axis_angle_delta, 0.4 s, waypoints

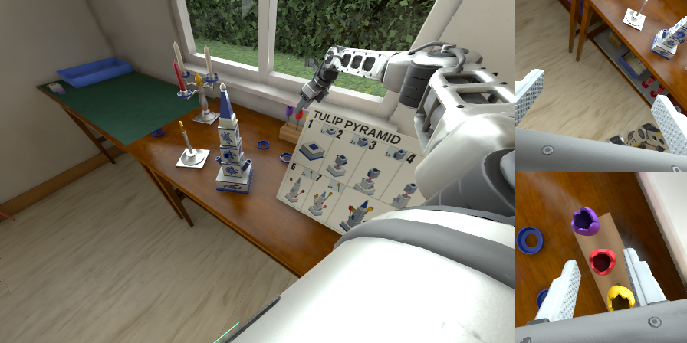R 566 -551 158, 42 8 -91, 18 -98 0, 45. L 257 373 490, 62 -40 -68, -48 -87 7, 110. Base. Head -33 48. Camera 106 -43 513, 56 -36 -74, -54 -84 0

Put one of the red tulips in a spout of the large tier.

right position: 0.8 0.2 -3.8; rotation: -0.84 0.50 -0.20 0.4
left position: 0.0 0.0 0.0
base: 0.0 0.0 0.0
